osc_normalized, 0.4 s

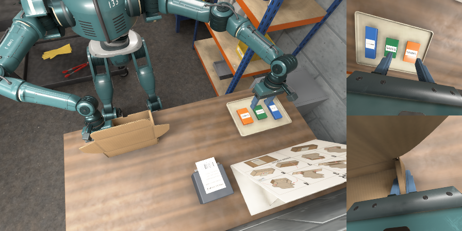R 567 -111 877, 56 1 -83, 2 -100 0, 9. L 576 558 959, 14 0 -99, 0 -100 0, 58. Base. Camera 845 78 1623, -43 14 -89, 28 96 2

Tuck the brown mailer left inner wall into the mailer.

[0.000, 0.000, 0.000, 0.000, 0.000, 0.000, 1.00, 0.000, 0.000, 0.000, 0.000, 0.000, 0.000, -0.06, 0.014, 0.387, -0.005]
